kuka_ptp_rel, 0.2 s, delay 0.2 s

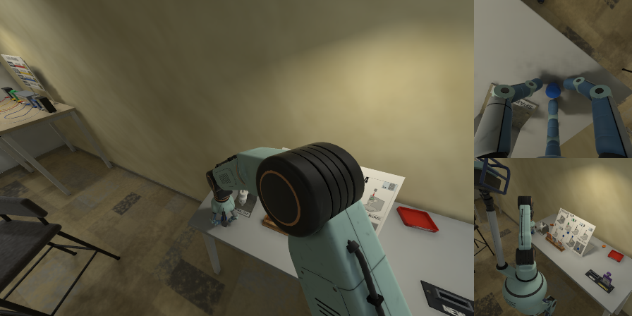R joints -38 36 94 -7 44 -35, 402 331 25, -1 0 -100, 21 98 0, 39, tips 0 -27 147, 24 14 146, -24 14 147. Torso joints 267. Base. Camera 57 223 666, 76 11 -65, 15 -99 0

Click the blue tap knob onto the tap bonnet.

PTP_REL {A1 0.00, A2 0.04, A3 -0.06, A4 0.00, A5 0.03, A6 0.00}
GRIP(34.1)
SET_thumb({thumb_x 0.0, thumb_y 5.6, thumb_z -0.4})
SET_index({index_x -4.3, index_y -2.2, index_z -0.1})
SET_middle({middle_x 4.3, middle_y -3.2, middle_z -0.1})
